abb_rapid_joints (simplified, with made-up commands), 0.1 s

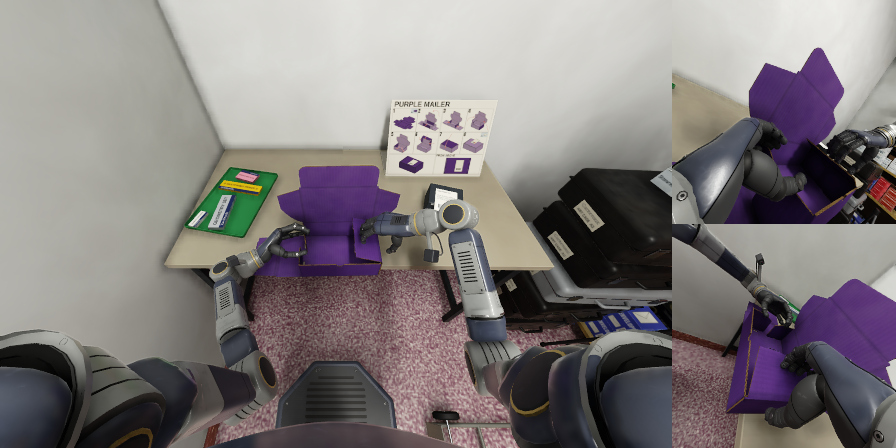R joints 46 26 -47 96 62 -86 -54, 460 -121 907, 8 19 -98, 36 91 20, 64, tips 15 7 125, 21 85 126, 4 88 125, -12 88 122, -28 90 109. L joints -25 13 57 67 83 -86 -37, 480 97 884, -2 -99 -17, -95 7 -32, 53, tips 26 -17 124, 21 -85 125, 5 -85 125, -7 -90 121, -25 -90 109. Torso joints 605. Base. Head 0 52. Camera 102 -1 1460, 62 0 -79, 0 -100 0
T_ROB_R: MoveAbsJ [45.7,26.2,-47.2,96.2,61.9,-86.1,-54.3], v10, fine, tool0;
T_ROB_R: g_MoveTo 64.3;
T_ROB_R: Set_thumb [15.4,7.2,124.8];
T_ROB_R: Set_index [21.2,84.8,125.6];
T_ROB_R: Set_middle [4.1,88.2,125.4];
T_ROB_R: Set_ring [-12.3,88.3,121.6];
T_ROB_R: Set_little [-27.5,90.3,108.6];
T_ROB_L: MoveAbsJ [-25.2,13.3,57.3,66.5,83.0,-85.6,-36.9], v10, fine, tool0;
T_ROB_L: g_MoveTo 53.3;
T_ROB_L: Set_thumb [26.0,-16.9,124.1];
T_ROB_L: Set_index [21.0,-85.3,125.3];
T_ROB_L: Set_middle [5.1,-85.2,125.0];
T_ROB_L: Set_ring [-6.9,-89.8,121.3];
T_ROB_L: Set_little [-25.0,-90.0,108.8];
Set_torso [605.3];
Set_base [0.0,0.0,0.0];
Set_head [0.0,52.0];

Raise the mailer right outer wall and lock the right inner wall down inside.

T_ROB_R: MoveAbsJ [42.9,28.2,-48.9,92.5,61.3,-83.6,-61.2], v150, fine, tool0;
T_ROB_R: g_MoveTo 26.7;
T_ROB_R: Set_thumb [17.4,38.2,120.8];
T_ROB_R: Set_index [20.2,68.8,124.6];
T_ROB_R: Set_middle [4.1,78.2,124.4];
T_ROB_R: Set_ring [-12.3,86.5,121.6];
T_ROB_R: Set_little [-27.5,88.3,109.5];
T_ROB_L: MoveAbsJ [-24.2,14.0,57.2,63.7,81.3,-85.9,-37.4], v150, fine, tool0;
T_ROB_L: g_MoveTo 62.0;
T_ROB_L: Set_thumb [15.1,-8.5,124.1];
T_ROB_L: Set_index [20.9,-84.7,125.3];
T_ROB_L: Set_middle [4.0,-85.1,125.1];
T_ROB_L: Set_ring [-12.2,-86.4,121.2];
T_ROB_L: Set_little [-27.7,-88.1,109.5];
Set_torso [604.1];
Set_base [0.1,0.1,0.0];
